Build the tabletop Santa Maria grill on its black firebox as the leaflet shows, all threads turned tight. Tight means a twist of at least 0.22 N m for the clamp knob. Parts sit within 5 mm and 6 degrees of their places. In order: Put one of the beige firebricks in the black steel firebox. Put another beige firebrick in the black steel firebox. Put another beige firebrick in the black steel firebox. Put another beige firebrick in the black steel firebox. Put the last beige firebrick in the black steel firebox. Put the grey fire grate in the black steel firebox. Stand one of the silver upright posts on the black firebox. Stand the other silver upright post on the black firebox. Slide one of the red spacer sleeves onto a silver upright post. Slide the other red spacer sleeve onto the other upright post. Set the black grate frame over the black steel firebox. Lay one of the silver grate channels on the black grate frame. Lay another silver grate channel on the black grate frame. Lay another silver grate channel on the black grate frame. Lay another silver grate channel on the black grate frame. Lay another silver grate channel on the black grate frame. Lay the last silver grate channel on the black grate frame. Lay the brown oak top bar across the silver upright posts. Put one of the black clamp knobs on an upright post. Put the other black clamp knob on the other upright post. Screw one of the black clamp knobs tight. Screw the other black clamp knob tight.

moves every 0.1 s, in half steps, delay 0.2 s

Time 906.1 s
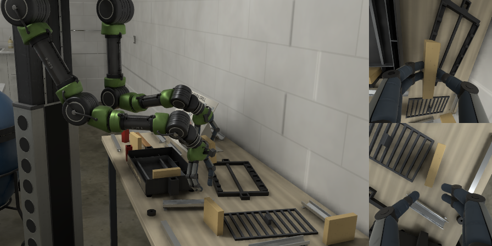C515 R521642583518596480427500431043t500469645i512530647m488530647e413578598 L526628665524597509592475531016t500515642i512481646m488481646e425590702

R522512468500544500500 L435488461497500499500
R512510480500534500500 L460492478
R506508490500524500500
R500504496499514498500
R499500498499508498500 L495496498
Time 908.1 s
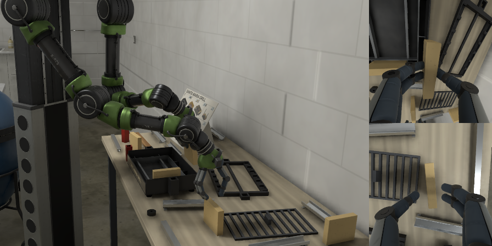C515 R528645574510597476407500463043t500469645i512530647m488530647e422572597 L509626655524597508592475531016t500515643i512482645m488482645e420590708

L496496502498500505500
L496496502497500508500
L496496500498500510500
L496498502498500510500
L496498502497500511500
L496498502497500511500
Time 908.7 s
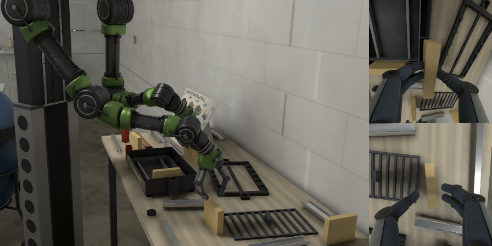C515 R528645574510597476407500463043t500469645i512530647m488530647e422572597 L508627656520598507592478532016t500515643i512482645m488482645e421590707

L495500503497500511500
L495510503
L496524502498500505500
L498550501t500477490
L500570500
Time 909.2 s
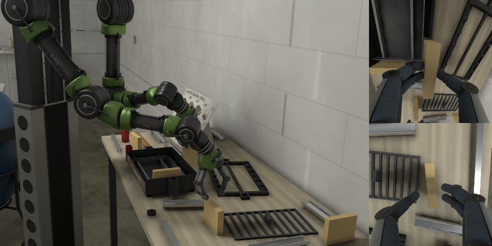C515 R528645574510597476407500463043t500469645i512530647m488530647e422572597 L508627656513599505594486532016t500515643i512482645m488482645e422590705

L503574501
L507564501
L505548502
L503536501t500475488i500525487m500525487
L498528501
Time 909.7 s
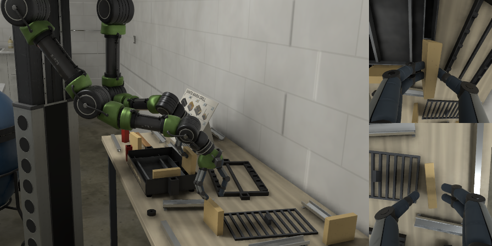C515 R528645574510597476407500463043t500469645i512530647m488530647e422572597 L509639656512599505594487532017t500516644i512483645m488483645e421590706

L497522499
L497514499
hold
hold
hold
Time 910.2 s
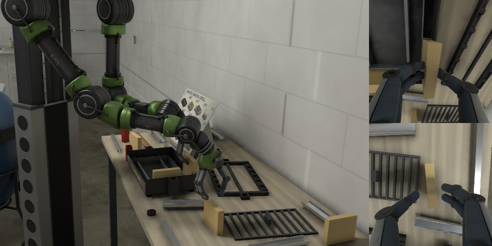C515 R528645574510597476407500463043t500469645i512530647m488530647e422572597 L509646656512599505594487532017t500516644i512483645m488483645e421590705

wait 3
R496512497
R496526493t500504500i500497500m500497500 L496498500
R497540490t500508498i500493498m500493498 L493510499502500495500
R498546487t500502500i500497500m500497500 L492524497503500492500
R501544488502500499500t500504499i500496499m500496499 L492528497504500491500
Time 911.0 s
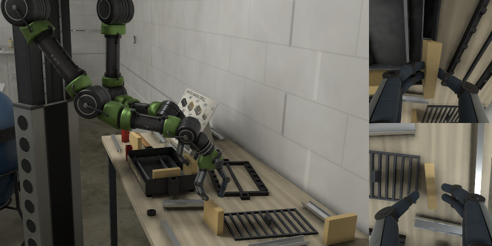C515 R528646573510597476407500463042t500470645i512529647m488529647e423572596 L509646656512599505594487532017t500516644i512483645m488483645e421590705

R502536490t500515495i500488497m500488497 L493524499
R499522494t500503500i500497500m500497500
R498510496500500500500t500511497i500490498m500490498 L496506500
Rt500492503i500506502m500506502
Rt500494503i500503502m500503502 L497500499499500498500t500481492i500519492m500519492
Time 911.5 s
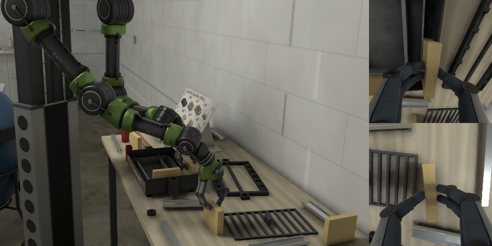C515 R528654571510597476407500463020t500482642i512519645m488519645e427568595 L509651656516598507593482532017t500516644i512483645m488483645e421590706

Rt500507499i500494499m500494499 Lt500493498i500507498m500507498
Rt500524490i500481493m500481493 Lt500501500i500499500m500499500
Rt500533482i500473488m500473488 Lt500502500i500498500m500498500
Rt500528484 Lt500503500i500497500m500497500
Rt500528485i500475489m500475489 L498500501t500503500
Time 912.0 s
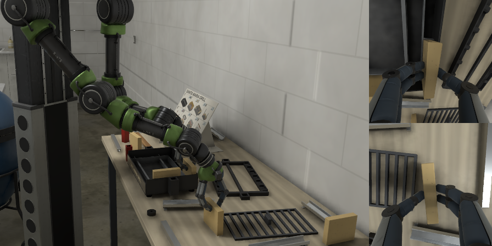C515 R528655571509597476407500463017t500483644i512517645m488517645e428568594 L509651656517598507593481532019t500517644i512481646m488481645e421590706

hold
Lt500503500i500499500m500499500
Lt500504501i500498501m500498501
Li500497501m500497501
Lt500503501
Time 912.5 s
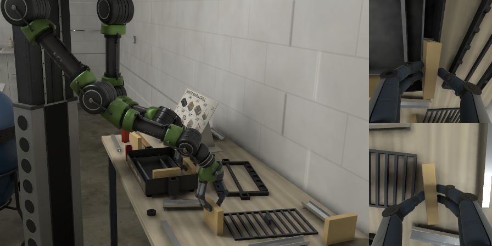C515 R528655571509597476407500463015t500484643i512517645m488517645e428568594 L509651656517598507593482532027t500522644i512478646m488478646e421590706

hold
hold
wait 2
R496494502
hold
hold
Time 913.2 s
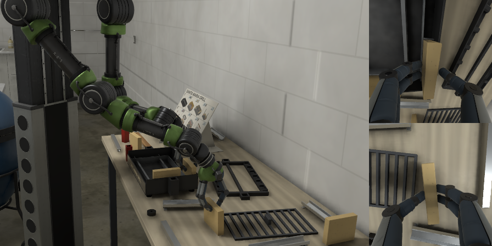C515 R528655571509597476407500463015t500484643i512517645m488517645e428568594 L509651656517598507593482532033t500525645i512476646m488476646e421590707

hold
hold
L495484498
L492468497
L487444493500498500500
L486428489496494500500t500505500i500495500m500495500
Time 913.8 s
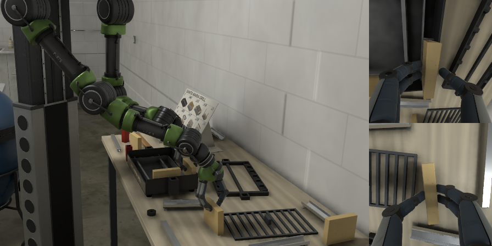C515 R528655571509597476407500463015t500484643i512517645m488517645e428568595 L509651656517598507593482532033t500526645i512476646m488476646e421590707

L490430485487484502500t500506500i500494500m500494500
L495442482479474502500
L501460488472466503500t500502500i500498500m500498500
L503470496468462503500
L504478507468458503500
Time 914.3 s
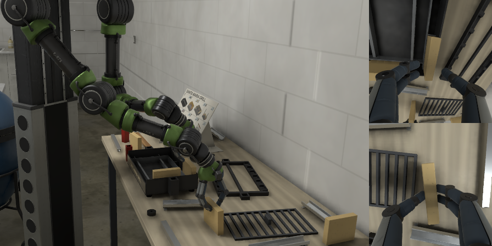C515 R528655571509597476407500463015t500484643i512517645m488517645e428568595 L507639653516599501590485541044t500531645i512470647m488470647e421590707

L506482515468458503500
Rt500527486i500475488m500475488 L509482522468456503500
L512484528467458501500
L514484531467458501500
L516484535469456500500
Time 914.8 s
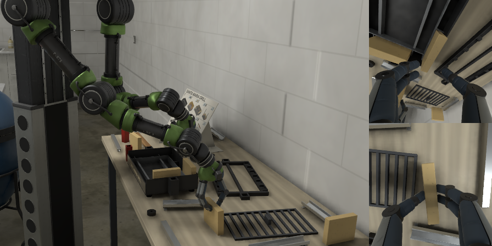C515 R528655571509597476407500463015t500484643i512517645m488517645e428568595 L509635654516597485575498566044t500531645i512470647m488470647e420590706

L516484539469456500500
L519482542470456499500
L521482545470456499500
L525480548470456499500
L525480553470456499500
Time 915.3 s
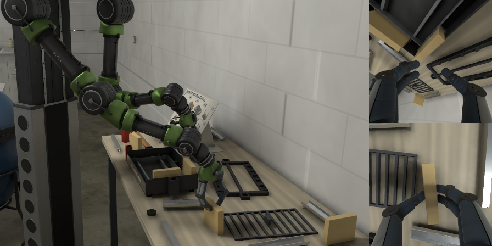C515 R528655571509597476407500463015t500484643i512517645m488517645e428568595 L512632661523593470554514583044t500531645i512470647m488470647e417590707

L527478556470456499500
L527476558470456499500
L529476561470456499500
L530476563472454499500
L533474564472454499500
